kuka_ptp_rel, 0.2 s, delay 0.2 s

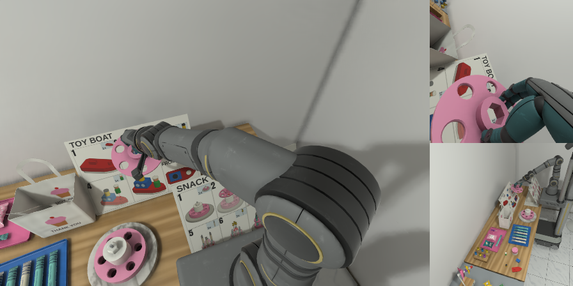R joints -4 -5 24 125 1 6 -12, 456 218 309, 33 1 -95, 77 58 27, 44, tips 12 11 104, 18 69 105, 3 66 105. Torso joints 565. Base. Camera 13 133 776, 63 -22 -75, -33 -94 0

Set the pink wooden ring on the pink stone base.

PTP_REL {A1 -3.80, A2 4.49, A3 1.52, A4 -3.10, A5 -2.17, A6 0.20, A7 1.09}
GRIP(29.0)
